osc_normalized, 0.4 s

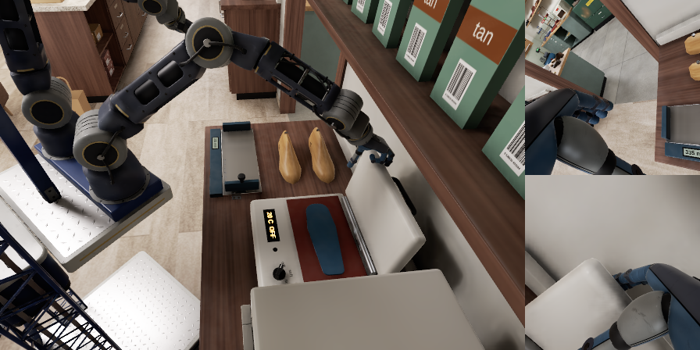R 650 -658 1162, 3 -3 -100, 70 -71 4, 81, tips 13 -11 103, 20 90 104, 5 90 105, -8 34 56. L 602 -59 1311, 0 0 -100, -100 0 0, 81, tips 13 10 103, 18 -89 104, 3 -89 105, -11 -90 102. Camera -30 -821 1747, 56 43 -71, 62 -78 1

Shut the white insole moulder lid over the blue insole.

[-0.094, 0.091, 0.029, 0.000, 0.000, 0.000, -1.00, 0.000, 0.000, 0.000, 0.000, 0.000, 0.000, 0.000, 0.000, 0.000, 0.000, 0.000, 0.000, 0.000, -0.001, 0.000, 0.000, 0.000, 0.000, -1.00, 0.000, 0.000, 0.000, 0.000, 0.000, 0.000, 0.000, 0.000, 0.000, 0.000, 0.000, 0.000]
